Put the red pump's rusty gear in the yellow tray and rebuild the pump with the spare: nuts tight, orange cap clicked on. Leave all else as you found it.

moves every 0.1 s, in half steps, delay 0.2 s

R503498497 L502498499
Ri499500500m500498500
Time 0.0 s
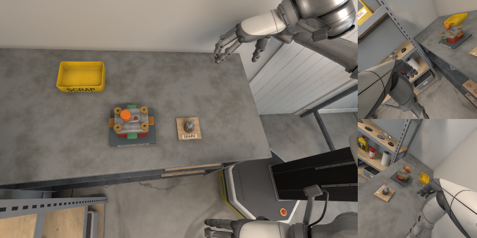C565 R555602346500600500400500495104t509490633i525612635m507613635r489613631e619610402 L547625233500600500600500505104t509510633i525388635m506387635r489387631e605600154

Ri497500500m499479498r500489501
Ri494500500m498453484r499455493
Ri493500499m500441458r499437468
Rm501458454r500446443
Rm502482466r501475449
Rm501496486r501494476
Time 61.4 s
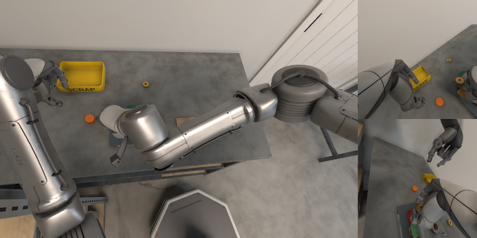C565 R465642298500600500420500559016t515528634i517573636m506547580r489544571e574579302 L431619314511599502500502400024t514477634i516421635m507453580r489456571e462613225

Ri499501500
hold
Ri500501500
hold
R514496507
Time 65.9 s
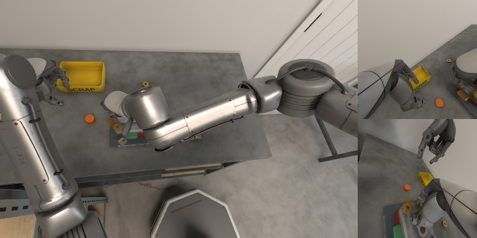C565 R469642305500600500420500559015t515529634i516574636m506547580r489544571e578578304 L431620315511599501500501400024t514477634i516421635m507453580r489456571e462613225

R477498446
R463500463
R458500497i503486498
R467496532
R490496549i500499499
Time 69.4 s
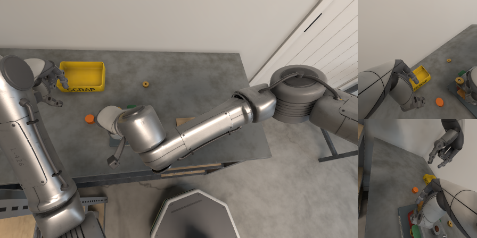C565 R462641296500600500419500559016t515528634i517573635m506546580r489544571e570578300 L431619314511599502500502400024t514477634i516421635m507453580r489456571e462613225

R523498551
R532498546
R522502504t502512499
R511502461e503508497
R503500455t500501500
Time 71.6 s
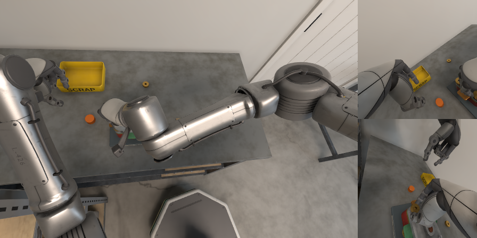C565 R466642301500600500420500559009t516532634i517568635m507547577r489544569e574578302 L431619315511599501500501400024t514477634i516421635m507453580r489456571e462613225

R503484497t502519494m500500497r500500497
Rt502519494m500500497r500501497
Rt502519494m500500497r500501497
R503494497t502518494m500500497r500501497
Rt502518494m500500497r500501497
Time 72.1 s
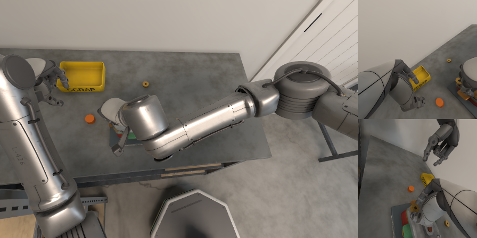C565 R465640301500600500419500559009t516533634i517569635m507547573r489544564e574577303 L431619315511599501500501400024t514477634i516421635m507453580r489456571e462613225

Rt502518494m500501497
Rt501518495r500501499
R503486497t501518495r500501499
R503464497t501515496i502484495m500501499
R509448511t501512497i502487496
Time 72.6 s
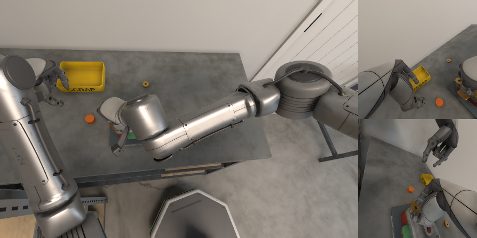C565 R465640301500600500419500559009t516533634i517569635m507548568r489546561e574577303 L431619315511599501500501400024t514477634i516421635m507453580r489456571e462613225

R518444532t501513496
R530454562t501513496e527462534
R542476585t501514496i502486496e541468535
R548492601t501516495i502484495e547476533
R551502604t501518495i502482494
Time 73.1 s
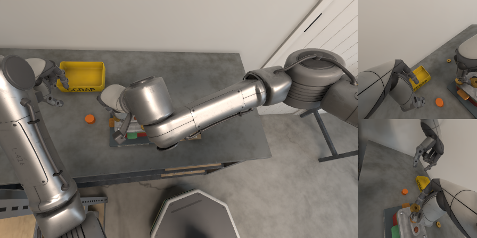C565 R469629309500600500419500559010t516532634i517569635m507549568r489546560e580570310 L431619314511599502500502400024t514477634i516421635m507453580r489456571e462613225

R550506603t501519494
R548512601t501519494
R545530591t501518494
R537558573t501518494i503481493
R525586547t501518494e496538483
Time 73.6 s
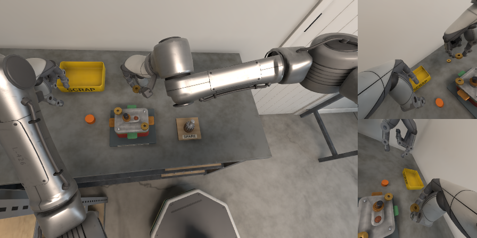C565 R481631336500600500419500559010t516533634i516569635m507549567r489546560e591568315 L431619315511599501500502400024t514477634i516421635m507453580r489456571e462613225

R511602519t501518495e481550472
R504598502t501519494i503482494
R502584493t501519494
R503562495t501519494
R503542495t501519494
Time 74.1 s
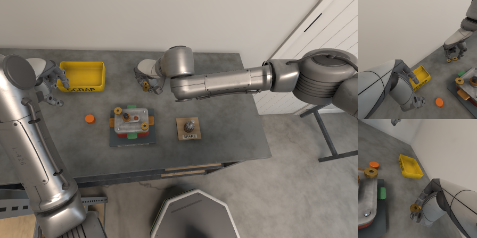C565 R485654345500600499419501559010t516532634i516568635m507549567r489546560e589579309 L431619315511599501500501400024t514477634i516421635m507453580r489456571e462614225

R503524497t501516495i503485495
Rt500510498i502491498
Rt500508498i501493498
Rt500508498
Rt500508498
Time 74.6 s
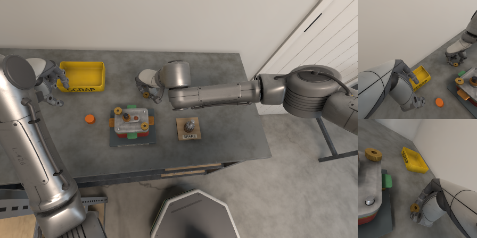C565 R485662345500600500419500559010t515532634i517569635m507549567r489546560e587583306 L431619315511599501500501400024t514477634i516421635m507453580r489456571e462614225

Rt500508498
Rt500506499i501494499 L504498499500502500500
Rt500502500i500498500 L511502498501512502500t500498500i500502500
R503498497t500499500i500501500 L520506499501524504500t500493499i500507499m500500497r500500497
L528510499501532504500t500500501i500499500m500499500r500501500
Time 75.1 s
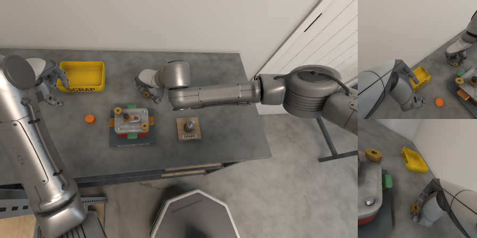C565 R485662345500600500419500559011t515532634i517569635m507549567r489546560e587583306 L431619315511599501499501400024t514477634i516421635m507453580r489456571e462614225

R503498497t500499500i500501500 L534512500500534503500t500497500i500503500m500500499r500500499
Rt500499500i500501500 L543516500501534502500t500503501i500497501m500500502r500500502
R503494497t499497500i500503500 L550518499503534503500
R503480497t499494500i500507500m500499504r500499503 L555522500503536503500r500500501
R505466496500502500500i500506500m500498507r500499506 L555522500501538504500
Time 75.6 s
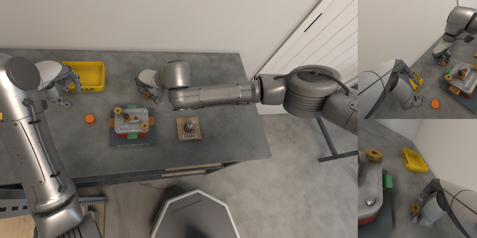C565 R485662345500600500419500559014t515530634i517571635m507549567r489546560e587583306 L439623315508600500471502404020t514475634i517423635m507453580r489457571e461614224

R513452491500512503500m500498508r500499506 L555522500501538504500
R527442485497522505500m500499507r500499506e538488520 L555522500503538503500
R542432472495526507500m500500506r500499505 L555522500501536502500
R557424461497528508500m500500502r500499504 L552520499503536503500
R564424455497528508500m500501502r500499503 L547518499503534503500e507498515
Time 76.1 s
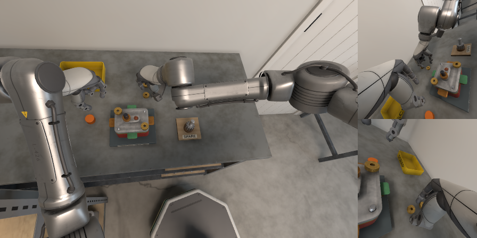C565 R488651343498600499426499567021t514524634i517578635m507546577r489545568e596580311 L453630315504600499441502420022t514476634i517422636m507453580r489457571e463614223

R567424452495530507500 L538516498501532504500
R567426452495530507500 L531512499500532503500
R566426454495530507500m500500501e553498507 L524508500501530502500
R566428454495530507500e548496506 L514504498501518502500
R564432455495528507500e540496503 L506500498
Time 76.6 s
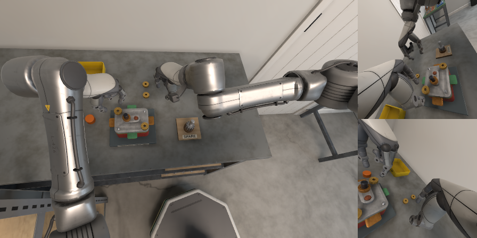C565 R504632331489599498446496584022t514524634i517578635m507547580r489543571e614581313 L462634315501600500419500441022t514476634i517422636m507453580r489457571e463613226

R555448460495528504500 L503498497500502500500
R542464469495524504500 L502496499
R524482482497516503500
hold
hold
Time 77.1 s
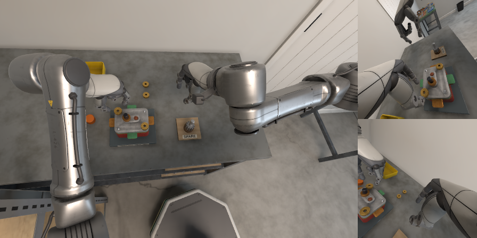C565 R517619322482598498467496594022t514524634i517578635m507547580r489543571e622583312 L464635315500600500416500446022t514476634i517422636m507453580r489457571e463613226

hold
hold
hold
hold
L504518499
L506536498
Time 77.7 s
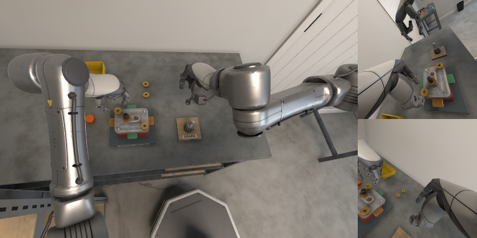C565 R517619322483598498468496595022t514524634i517578635m507547580r489543571e621583312 L463635315500600500416500446022t514476634i517422636m507453580r489457571e463613226

L506540498
L503528497
L502514499
hold
hold
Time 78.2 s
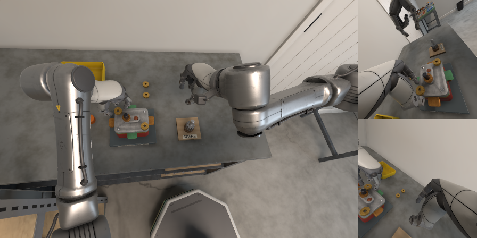C565 R517619322483598498468496595022t514524634i517578635m507547580r489543571e621583312 L464643315500600500416500446022t514476634i517422636m507453580r489457571e464615224

hold
Lt501496500i500504500
Lt501492500i499507500
Li500510500
Li500506500
Lt500500499i500502500
Lt501486496i502514495m500500499r500500499
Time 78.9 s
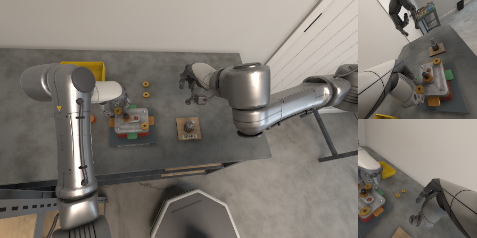C565 R517619322483598498468496595022t514524634i517578635m507547580r489543571e621583312 L464643316500600500416500446013t515470634i516428636m507453580r489457571e464615224

Lt504467487i506532485m500500497r500500497
Lt507452475i510545473m500500496
R503498497 L503496497500482500500t507452474i510544473r500500497
L502496496500452500500t507452474i510544473m500500497r500500497
L505496496500428500500t506453475i510545473m500500497r500500497e557540471
L506496498500420500500t506454475m500500497r500500497
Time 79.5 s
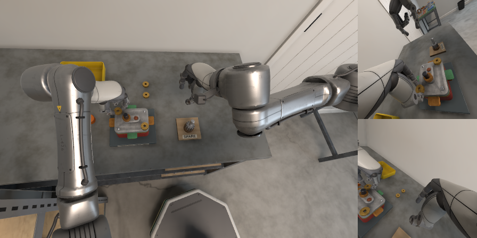C565 R517619322483598498468497595022t514524634i517578635m507547580r489543571e621583312 L463643316500600500421500439008t516466633i517432635m507453576r489457568e466617222

L507496499501434502500t506456476i511547472m500500497r500499497
L507496499501466502500t505456476i510546473m500500497r500499497
Lt505457477i510545474m500500497r500499497
Lt505458478m500500497
L506496500500500500500t505458478i509544475m500500497r500499498
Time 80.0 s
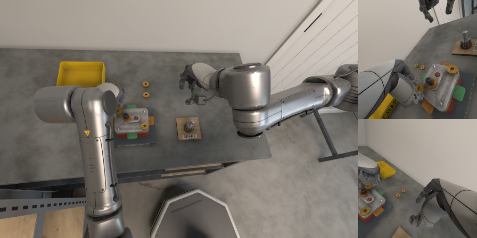C565 R517619322483598498468496595022t514524634i517578635m507547580r489543571e621583312 L463643315500600500459500409007t516466633i516431635m507453572r489456564e477623217

Lt502477492i504525491m500500499r500499500
Lt500499500i500500501m500500502r500500501
Lt500501500i500499500m500500502
Lr500501501
L504498499t500499499i500499499
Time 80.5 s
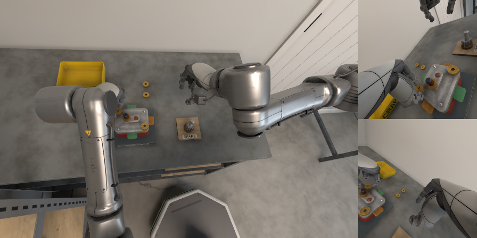C565 R517619322483598498468496595022t514524634i517578635m507547580r489543571e621583312 L464643315500600500460500409010t516468634i516430635m507453570r489455562e477623217

Lt500499499
Lt500501499i500496500
Li500497500
L509496489500508500500i500499500
L522496470500522500500i500502500
L509496468500532500500t500501500m500500502r500500501
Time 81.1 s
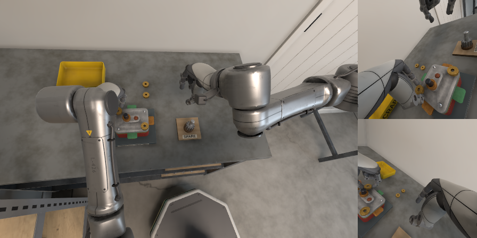C565 R517619322483598498468496595022t514524634i517578635m507547580r489543571e621583312 L464643315500600500459500409015t515471633i516426635m507453571r489456563e477623217

L477498486500536500500t500502501i500500501m500500505r500501505
L453498509500530500500m499500506r500501506
L446498526500518500500m499500505
L466498540500508500500
L511498552i500510498r500500501e508482554
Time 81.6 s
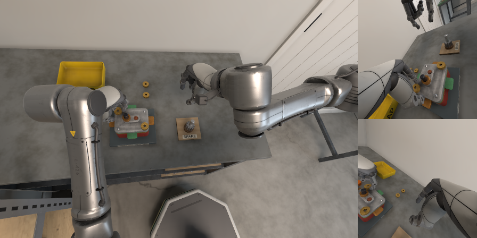C565 R517619322483598498468496595022t514524634i517578635m507547580r489543571e622583312 L462642313500600500437500423021t515472634i516418637m507453576r489457568e467619219

L544496538i500504499m500500501r500500501
L552496502i500501499m500500502r500500502
L546496473i500499500
L547498462
L530498455t502489499
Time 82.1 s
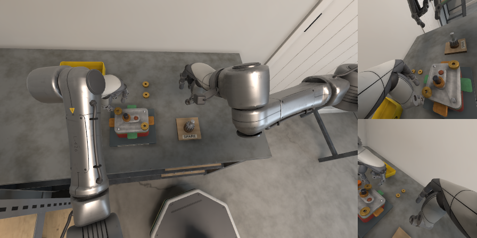C565 R517619322483598498468496595022t514524634i517578635m507547580r489543571e621583312 L465642320500600500435500424023t514480635i516427635m507454578r489457570e471619223

L492498446t503487499
L462498459
L454500495t500499500m500499501
L456500522t500502500
L455498534e482476540
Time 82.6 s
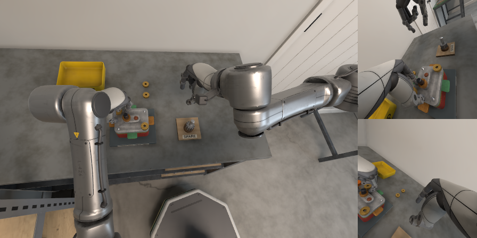C565 R517619322483598498468496595022t514524634i517578635m507547580r489543571e622583312 L465642310500600501435501424014t515470634i517426635m507454579r489457571e469621216

L472498541i499508499
L511498552i500510499
L543496537i500503500
L551496504r500500501
L547496472i500499500
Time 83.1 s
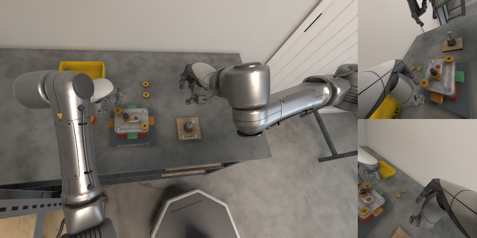C565 R516619322483599498468496595022t514524634i517578635m507547580r489543571e621583312 L461642321501600500435501424016t515472634i516427635m507453580r489457571e469617225

L548498461
L530498455t502489499
L494498447t502487499
L462498459
L454500493t500499500e480490507
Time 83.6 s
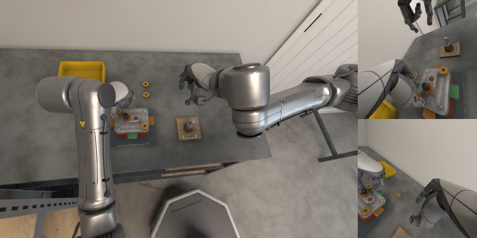C565 R517619322483598498468496595022t514524634i517578635m507547580r489543571e621583312 L469642313500600501435501424018t515473634i517426635m507453580r489457572e472621216

L456500522t500502500
L456498535
L470498542t500502500i499508499
L511498552i500510499
L543496537i500504499
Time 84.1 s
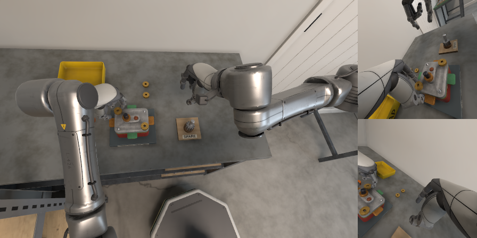C565 R517619322483598498468496595022t514524634i517578635m507547580r489543571e621583312 L459642315501600500435500424018t515472634i516422636m507453580r489457572e467618221

L552494502i499500500
L547496472
L548498464
L530498455t502489499
L494498447t502487499e501512465
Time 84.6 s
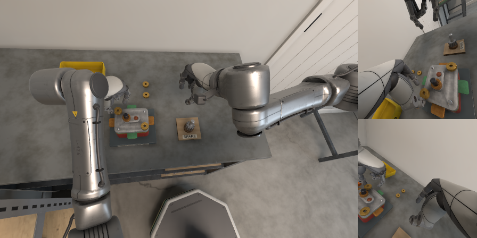C565 R517619322483598498468496595022t514524634i517578635m507547580r489543571e621583312 L467642318500600500435500424027t513482635i516426635m507453580r489457572e471620221

L462498459
L454500495t500499500
L456500522t499502500
L454498535
L472498541i500508499
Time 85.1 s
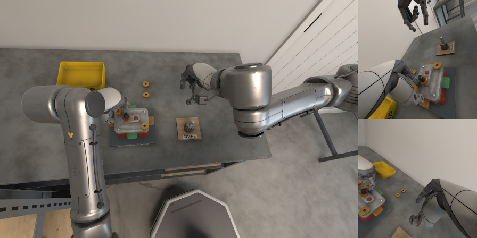C565 R517619322483598498468496595022t514524634i517578635m507547580r489543571e622583312 L464642311501600500435501424017t515470634i517422636m507453580r489457572e469620218

L512498550i501510498
L543496537i500503499
L549496502
L547496472i500499500
L548498461i500499501e530524477
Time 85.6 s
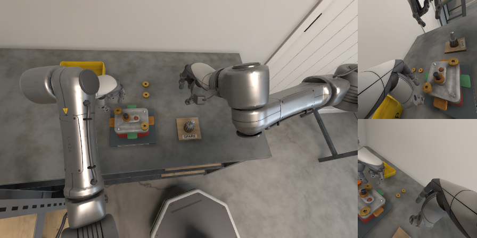C565 R517619322483598498468496595022t514524634i517578635m507547580r489543571e621583312 L463642321501600500435500424016t515472634i516428635m507453580r489457572e469617224

L530498455t502490499
L494498447t502487499
L462498459t501494500
L452500494t500499500
L456500522t500502500
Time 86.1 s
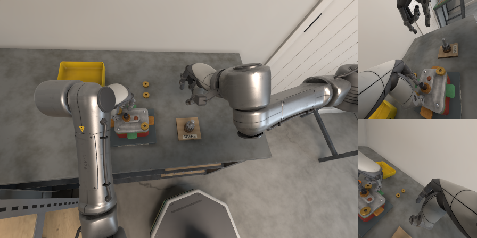C565 R517619322483598498468496595022t514524634i517578635m507547580r489543571e621583312 L467642310500600500435500424016t515471634i516426636m507453580r489457572e471622215

L455498534
L475500527i499509498
L518500511i500511498
L541500499i500504499
L533496495
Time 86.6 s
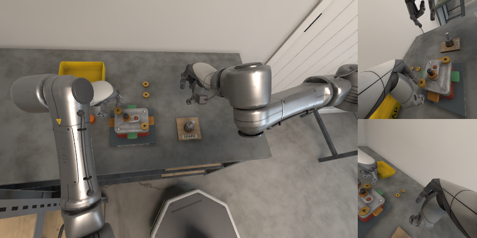C565 R517619322483598498468497595022t514524634i517578635m507547580r489543571e621583312 L459642316501600500435500424017t515472634i516426635m507453580r489457572e467618220

hold
Li500499500
hold
hold
hold
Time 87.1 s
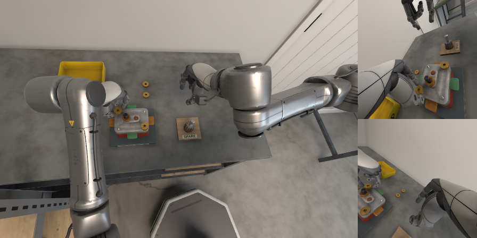C565 R517619322483598498468496595022t514524634i517578635m507547580r489543571e621583312 L464642315500600500435500424016t515472634i516427635m507453580r489457572e469619220

L512496477
L517496461e514514477
L496496474
L467496499
L453498522
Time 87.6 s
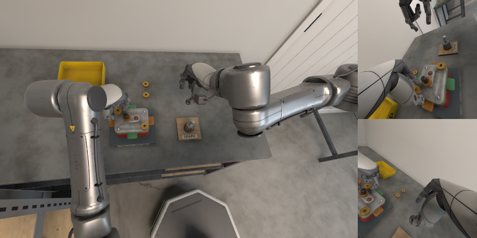C565 R517619322483598498468496595022t514524634i517578635m507547580r489543571e621583312 L466642311500600500435501424017t515472634i517426635m507453580r489457572e471621216

L456498535
L491500548i499511499
L531498550i500507499
L549496523i500502500
L549494486i500499500
